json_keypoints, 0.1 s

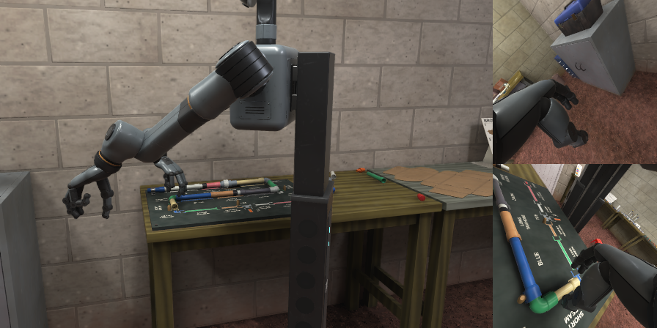R 428 -97 77, -1 -3 -100, -92 40 0, 56, tips 17 10 123, 27 83 125, 6 83 124, -13 40 66. L 385 455 183, 0 1 -100, -99 -14 0, 56, tips 16 -11 123, 27 -83 124, 6 -83 124, -13 -40 67. Base. Camera -271 1302 543, 27 -93 -23, -96 -28 0
{"right": {"points": [429.3, -93.5, 196.9, 462.5, -112.6, 77.0, 392.8, -82.0, 77.0], "thumb": [17.0, 10.4, 123.1], "index": [26.9, 83.2, 124.6], "middle": [5.6, 83.0, 124.3], "ring": [-13.1, 40.1, 66.3]}, "left": {"points": [385.3, 453.6, 303.5, 347.4, 449.8, 183.5, 422.7, 460.3, 183.5], "thumb": [16.4, -10.8, 123.1], "index": [26.9, -83.3, 124.2], "middle": [5.6, -83.4, 124.3], "ring": [-13.1, -40.1, 66.7]}, "base": [0.0, 0.0, 0.000]}

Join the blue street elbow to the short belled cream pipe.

{"right": {"points": [427.2, -93.8, 196.3, 457.4, -117.4, 76.3, 393.4, -75.3, 76.4], "thumb": [16.5, 10.0, 123.1], "index": [27.1, 83.8, 124.3], "middle": [5.6, 82.9, 124.3], "ring": [-13.4, 40.7, 65.6]}, "left": {"points": [385.1, 453.6, 303.5, 347.2, 449.8, 183.5, 422.8, 460.4, 183.6], "thumb": [16.3, -10.7, 123.1], "index": [27.3, -83.3, 124.3], "middle": [5.6, -83.7, 124.3], "ring": [-13.1, -40.1, 66.8]}}
